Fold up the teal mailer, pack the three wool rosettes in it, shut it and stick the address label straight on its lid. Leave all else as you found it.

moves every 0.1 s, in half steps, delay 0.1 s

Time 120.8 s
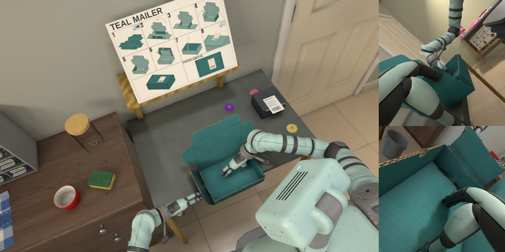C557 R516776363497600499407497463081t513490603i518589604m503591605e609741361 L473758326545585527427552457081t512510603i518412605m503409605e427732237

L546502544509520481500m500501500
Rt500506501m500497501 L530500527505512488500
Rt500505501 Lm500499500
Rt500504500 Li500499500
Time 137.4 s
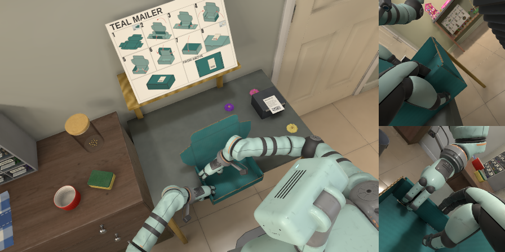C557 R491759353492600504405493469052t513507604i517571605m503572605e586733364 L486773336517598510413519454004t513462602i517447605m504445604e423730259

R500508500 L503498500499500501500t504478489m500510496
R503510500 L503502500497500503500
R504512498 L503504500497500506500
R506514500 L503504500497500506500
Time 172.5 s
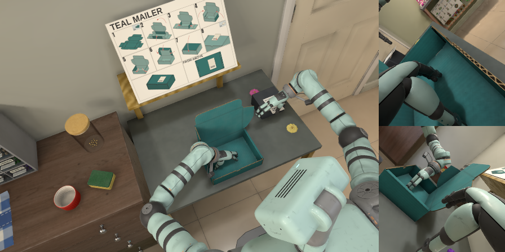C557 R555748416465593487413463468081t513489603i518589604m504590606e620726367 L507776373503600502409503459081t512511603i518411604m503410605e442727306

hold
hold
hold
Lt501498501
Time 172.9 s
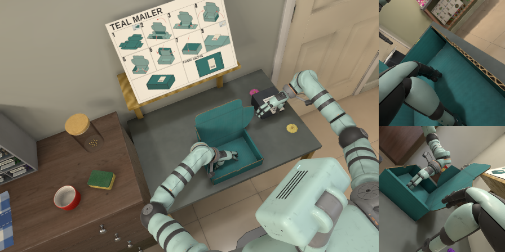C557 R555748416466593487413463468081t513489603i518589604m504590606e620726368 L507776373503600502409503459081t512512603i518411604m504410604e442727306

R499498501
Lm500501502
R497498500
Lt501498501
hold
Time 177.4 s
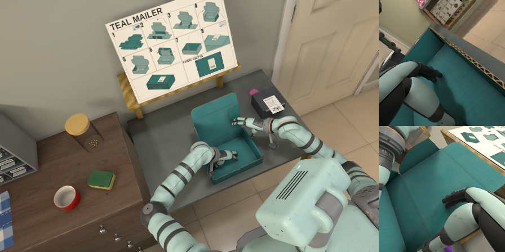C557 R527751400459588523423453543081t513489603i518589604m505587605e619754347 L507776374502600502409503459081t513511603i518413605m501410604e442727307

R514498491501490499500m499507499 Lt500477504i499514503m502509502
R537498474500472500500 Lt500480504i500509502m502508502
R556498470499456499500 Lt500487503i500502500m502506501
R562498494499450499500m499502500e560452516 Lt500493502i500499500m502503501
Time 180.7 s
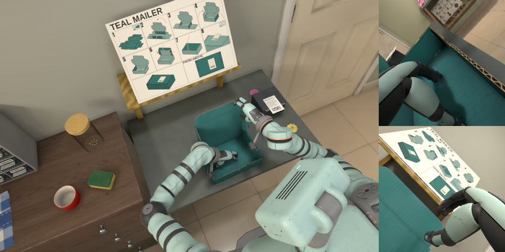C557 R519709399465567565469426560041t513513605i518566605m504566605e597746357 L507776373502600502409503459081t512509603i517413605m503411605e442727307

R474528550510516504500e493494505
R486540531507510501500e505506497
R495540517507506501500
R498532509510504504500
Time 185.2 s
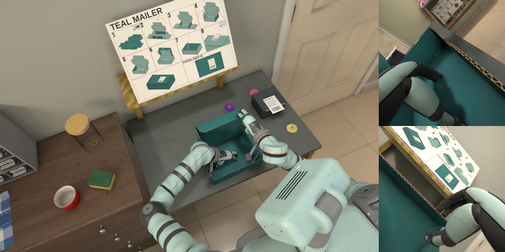C557 R525719390471576557464436568039t512513604i518564605m504564605e594757345 L507776373502600502409503459081t512509603i517413605m503410605e442727307

R537490482478472488500m500501500
R518494489490484494500
hold
hold
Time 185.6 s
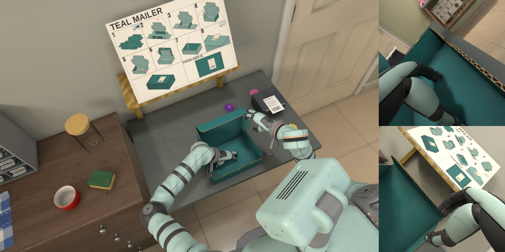C557 R532718387468585542448448568040t512513604i518565605m503566605e593756345 L507776373502600502409503459081t512510603i517413605m503410605e442727306

hold
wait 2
R499500501
hold
R500500500
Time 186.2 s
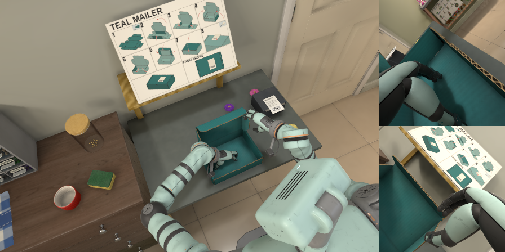C557 R531718387468585542448448568040t512513604i518565605m503566605e593756345 L507776373502600502409503459081t512510603i517413605m503410605e442727306

hold
hold
R520502483496490496500t500498500i500503500m500502500 L498482493
R542506468490478491500t500493500i500508500m500508500e525504499 L499444489
R559508461485468487500t500487500i500513500m500513500e544498507 L502410486
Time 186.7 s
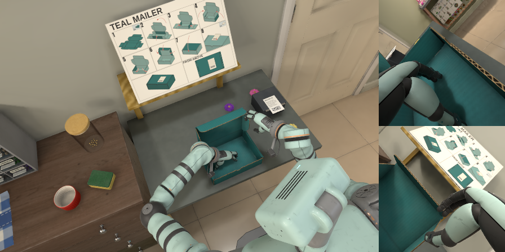C557 R534719385468587538443451566043t512512604i518567605m503567605e596757345 L507773373502600501409502459081t513509603i517413605m503410605e440724307

R570514461482464484500t500487500i500513500m500513500e563494511 L502398480t500501500i501498499
R560532484485468484500e559502497 L486420471
R539556511489474482500e538516478 L464448460499498499500
R522582530491480484500e516532455 L434464444500494497500
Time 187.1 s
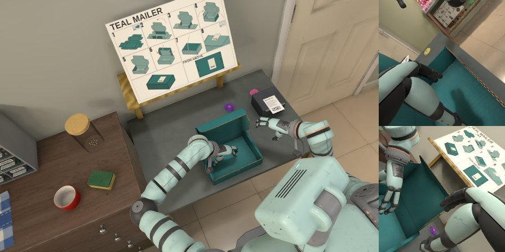C557 R547726379471594521424465554070t512498604i518581605m503581605e607758344 L504755368502600501409502459081t513510603i518414605m503411606e433714303

R514600539494484486500e501536442 L410470430501492496500i500496499
R514598539495486488500e497528452 L401474422501492496500
R521582537495486488500e501516474 L398478419500492497500
R532560539496486486500e513498501 L397480424500492497500
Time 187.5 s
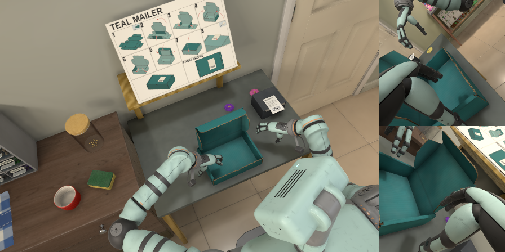C557 R551747388479597512414476545071t512497604i518581605m503581605e608764334 L485749353504600503412505453081t513510603i518412605m503411606e419707279

R546540544495486485500e525486520 L398482425498492496500
R570530554493484483500e539474535 L402486429500492497500
R593526564493480483500e549464544 L411488437500492497500
R603522568493480483500e549458547 L433490451499494499500
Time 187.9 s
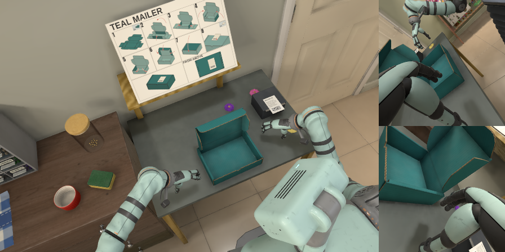C557 R563756399489599505407488534071t512497604i518581605m503581605e617759341 L463745337507600505415508448081t513510603i518412604m503411606e416694254

R603518565494482486500e542456543 L456492469500496500500
R585512552495486488500e530462535 L476496484
R560506535498490490500e517470526
R531502517500496494500
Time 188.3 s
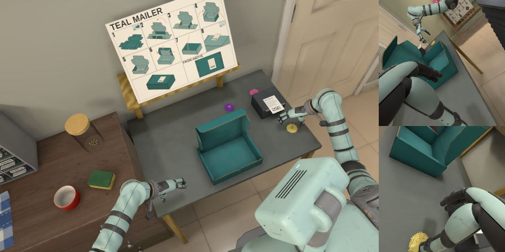C557 R584761412499600500402499522071t512497604i518581605m503581605e624751348 L455744331507600505416509446081t513510603i518412604m503411606e417689248

hold
R501498499
hold
hold
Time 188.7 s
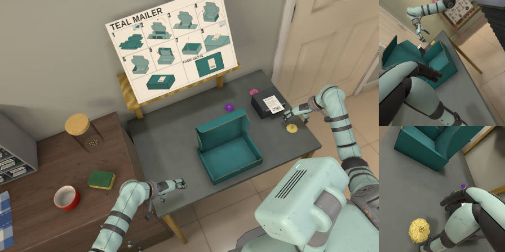C557 R586761413500600500402500521071t512497604i518581605m503581605e625750349 L455744331507600505416509446081t513510603i518412604m503411606e417689248

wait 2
R501496496 L501498496
hold
L500498497
hold
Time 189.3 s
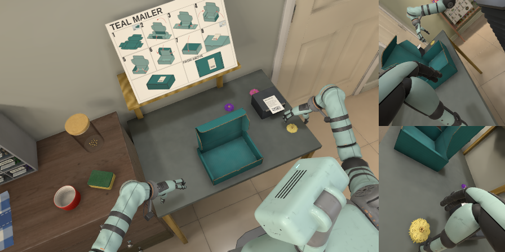C557 R586761413500600500402500521071t512497604i518581605m503581605e625750349 L454744331507600505416509446081t513510603i518412604m503411606e417689248

hold
R501516501t501505500i500494500m500495500
R502536504
R500546503t500505500i500494500m500495500
R500550500t500505500i500494500m500495500
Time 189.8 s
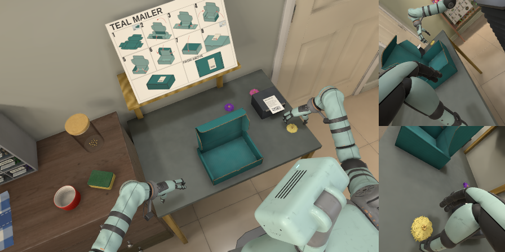C557 R586766414500600500402500521062t513502604i518576605m503577605e623753347 L454744331507600505416509446081t513510603i518412604m503411606e417689248

R500544500t500505500i500494500m500495500e478518488
R501534499t500505500i500494500m500495500e480514493
R501518499t500505500i500495500m500495500
Rt500505500i500495500m500495500
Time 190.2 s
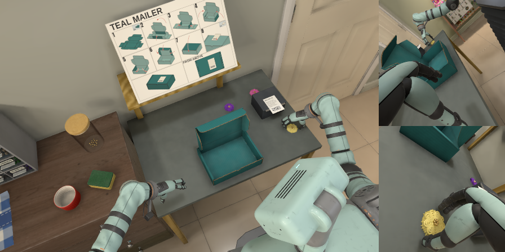C557 R586776414500600499402500521050t513507604i518569605m503571605e619756344 L454744331507600505416509446081t513510603i518412604m503411606e417689248

Rt500505500i500495500m500495500
Rt500505500i500495500m500495500
Ri500495500m500495500
Rt500504500i500495500m500495500
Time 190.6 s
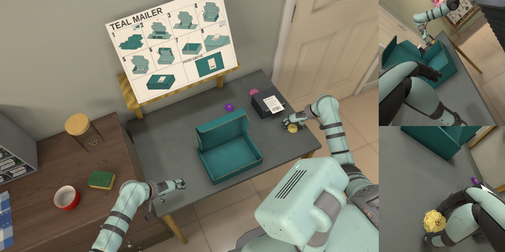C557 R586776414500600500402500521040t513512604i517564605m503566605e619756344 L454744331507600505416509446081t513510603i518412604m503411606e417689248

Rt500504500i500495500m500495500
Rt500505500i500495500m500494500
Ri500495500m500494500
Rt500505500i500494500m500494500
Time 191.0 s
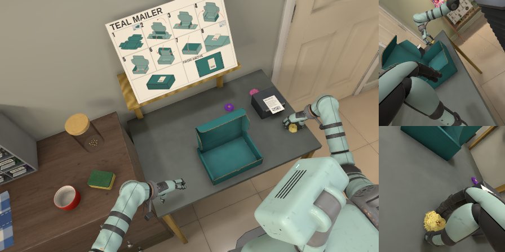C557 R586776414500600500402500521034t513514605i518559606m503560606e619756344 L454744331507600505416509446081t513510603i518412604m503411606e417689248

Rt500505500i500494500m500494500
Rt500506500i500494500m500494500
Rt500507499i500493499m500493499
Rt500507499i500493499m500493499
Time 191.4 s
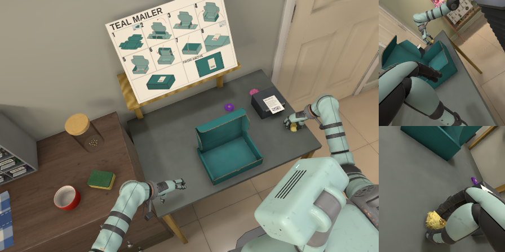C557 R586776414500600500402500521024t513517605i518553606m503554606e619756344 L454744331507600505416509446081t513510603i518412604m503411606e417689248

Rt500507499i500493499m500494499
Rm500494500
Rt500505500i500495500m500495500
Rt500505500i500495500m500494500
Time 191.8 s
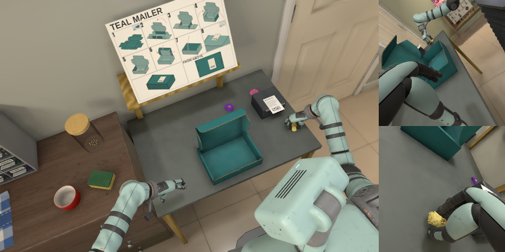C557 R586776414500600500402500521013t513522604i518547605m503547606e619756344 L454744331507600505416509446081t513510603i518412604m503411606e417689248

Rt500506500i500494500m500494500
R501496499t500507500i500493499m500494500
R501492499t500507500i500493498m500494499
R501482499t500505499i500496499m500497499
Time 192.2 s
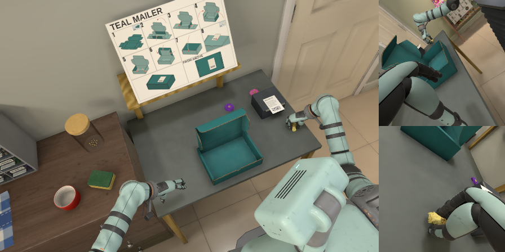C557 R586776414500600500402500521006t512524605i518543606m503542607e620756345 L454745331507600505416509446081t513510603i518412604m503411606e417689248

R501460499t501514496i499492497m501494497
R500440497t502523493i498488495m501491496
R493434493t503526491i497484493m501490495
R484436488e508480521
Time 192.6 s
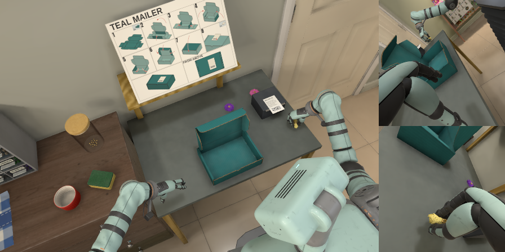C557 R586766414501600500402501521002t512526605i518540605m503540607e623752348 L454744331507600505416509446081t513510603i518412604m503411606e417689248

R479444484t503525490e502484515
R478456483e503488511
R485476487e502492507
R497492495e497498503
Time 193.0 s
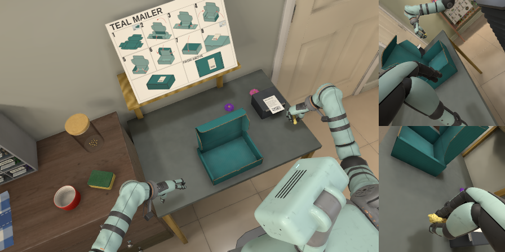C557 R581756411501600500402501521001t512527605i519540605m504541607e625749350 L454745331507600505416509446081t513510603i518412604m503411606e417689248

hold
hold
R483492483500496500500
R460488464500490500500
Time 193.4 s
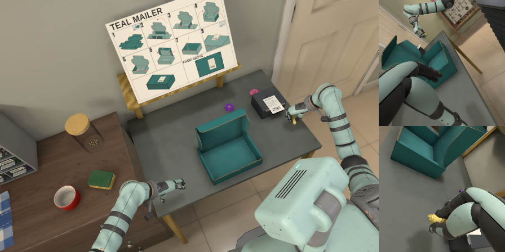C557 R580756410500600500402500521001t512527605i519540605m504541607e625749350 L454745331507600505416509446081t513510603i518412604m503411606e417689248

R433488446499484501500e482508500
R414486431499480501500e470510500
R402486429500480500500e462510504
R397488432499484501500e449508506
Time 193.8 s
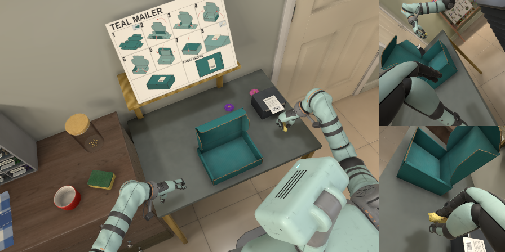C557 R564753397501600500400501509001t512527605i519540605m504541607e619751350 L454744331507600505416509446081t513510603i518412604m503411606e417689248

R397492441499490501500e439510505
R398498449500494500500e431510503
R401504455499496501500e426510496
R408508458e427512489
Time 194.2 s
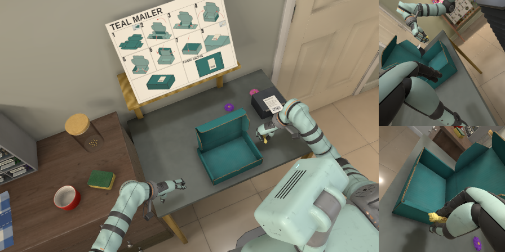C557 R541753385501600499400501501000t512527605i519540605m504541607e605753350 L454745331507600505416509446081t513510603i518412604m503411606e417689248

R430522470501498501500
R454540483501498501500
R474560493500498503500
R489570501e500520470
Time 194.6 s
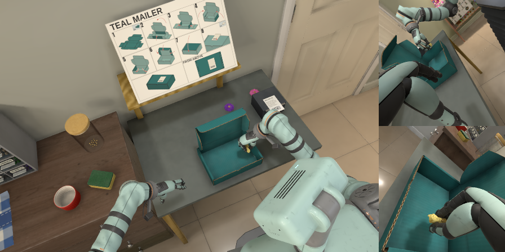C557 R526760380501600499400501500000t512527605i519540605m504541607e596758344 L454745331507600505416509446081t513510603i518412604m503411606e417689248

R496562502e510514482
R500546503e503512484
R501530501e498508487
R503518500e498504490
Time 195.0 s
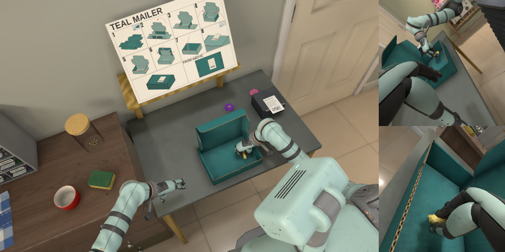C557 R525773380500600499400500499000t512527605i519540605m504541607e597761340 L454745331507600505416509446081t513510603i518412604m503411606e417689248

hold
hold
hold
R501498499
Rt503524491i497487493
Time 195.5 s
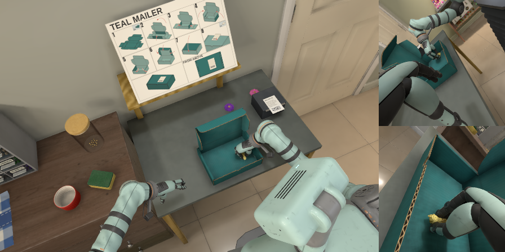C557 R525775380500600499400500499000t512527605i519540605m504541607e597761339 L454745331507600505416509446081t513510603i518412604m503411606e417689248

Rt502512496i499499499m500503499
Rt501488501i500522503m499526502
Rt500471500i500533501m499539500
Rt500468499i499533499m500536498
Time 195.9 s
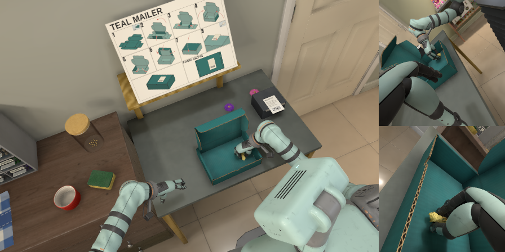C557 R525775380500600499400500499019t513522605i519553607m504553607e597761339 L454745331507600505416509446081t513510603i518412604m503411606e417689248

R503500500t500474497i498529495m500526496
Rt501482496i499513497m500515495
Rt500496499i500503499m500503499
Rt500504501i500497501m500497501
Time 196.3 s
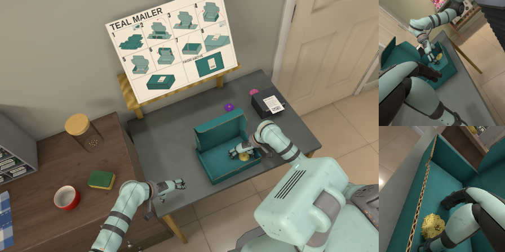C557 R525775380500600499400500499081t513491603i518584604m503586603e597761339 L454745331507600505416509446081t513510603i518412604m503411606e417689248

hold
Rt500504501m500497501
R501490499
R503476497
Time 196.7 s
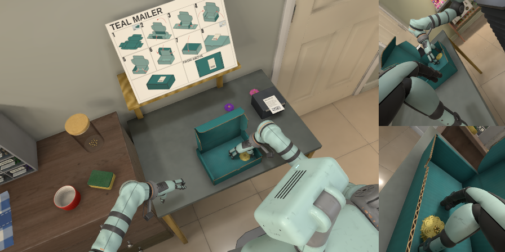C557 R525775380500600499400500499073t513496604i518582605m503582605e597761339 L454745331507600505416509446081t513510603i518412604m503411606e417689248

R507444495
R508416491
R513424488e505474537
R519444488499504499500e508482524
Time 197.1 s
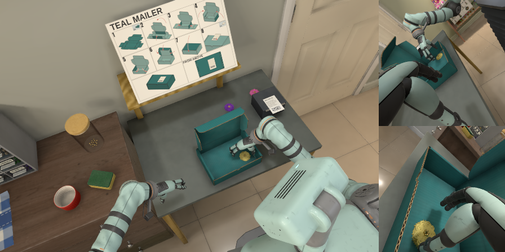C557 R526762379500600500400500499073t513497605i518581605m503582605e599757346 L454745331507600505416509446081t513510603i518412604m503411606e417689248

R532460488500518500500
R549472490500534500500
R566480492500550500500e553510486
R578482494500562500500e558512480
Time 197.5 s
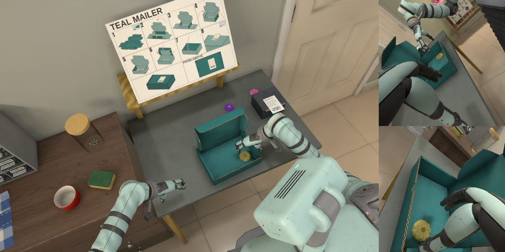C557 R535754377500600500402500519072t513497605i518581605m503582605e608757346 L454745331507600505416509446081t513510603i518412604m503411606e417689248

R583484494499568499500e563506481
R582488495499570499500e561500482
R576490496500566500500e554498484
R568490496500558500500e546494490
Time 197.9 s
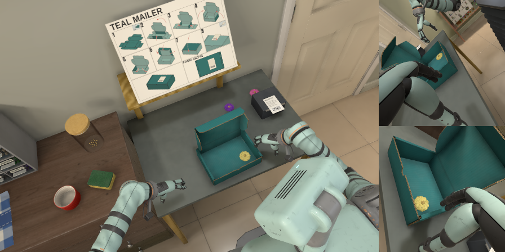C557 R552752376500600500424500565072t513497605i518581605m503582605e621757341 L454744331507600505416509446081t513510603i518412604m503411606e417689248

R552494498499542499500e535492497
R533496500499528499500e521492500
R517496499
R507496498501504499500
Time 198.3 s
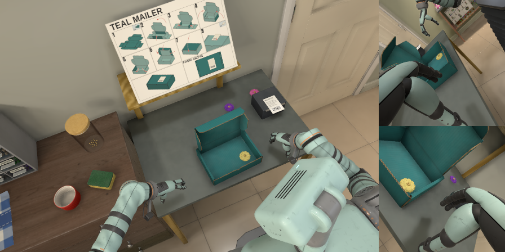C557 R562751376500600499446501584072t513497605i518581605m503582605e627756341 L454744331507600505416509446081t513510603i518412604m503411606e417689248

hold
hold
B501499500
B507495500
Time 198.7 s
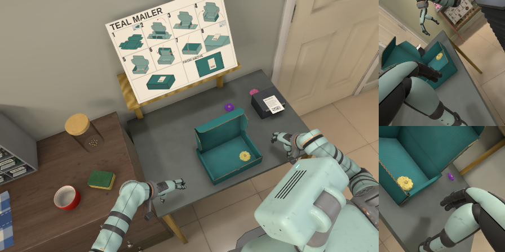C557 R562751376501600500446500584072t513497605i518581605m503582605e627756341 L454745331507600505416509446081t513510603i518412604m503411606e417689249

B518488500
B530480500
B539473501
B544469501
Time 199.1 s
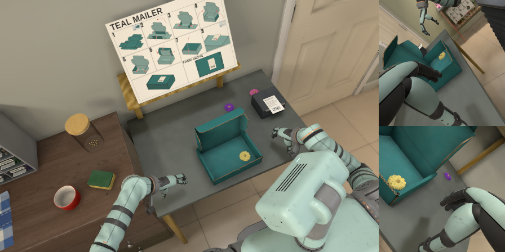C557 R565750386501600500446500584072t513497605i518581605m503582605e631756355 L457744341507600505416509446081t513510603i518412604m503411606e420689263

B546469500
L501496496500500500500 B543471500
L500496492 B536475500
B526482500
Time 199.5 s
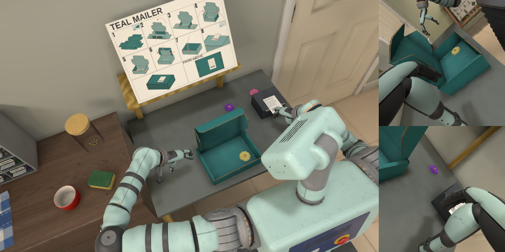C557 R570751411500600499446501584072t513497605i518581605m503582605e636756377 L463745366507600504417508446081t513510603i518412604m503411606e426689284

B515490500
hold
hold
hold
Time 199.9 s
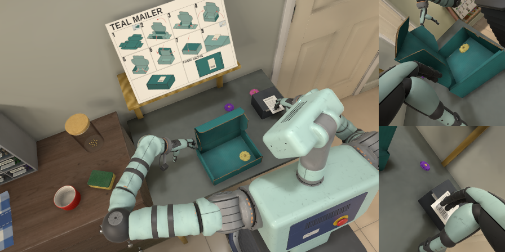C557 R572751417500600500446501584072t513497605i518581605m503582605e637756382 L465744372507600504416508446081t513510603i518412604m503411606e427688289

hold
hold
hold
hold
